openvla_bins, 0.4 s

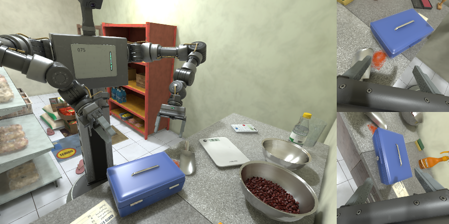R -212 89 615, 65 76 -3, 40 -38 -83, 99. L 0 89 738, -22 92 -34, -97 -16 20, 99. Camera 507, 6 -91 -40

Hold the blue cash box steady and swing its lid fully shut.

done
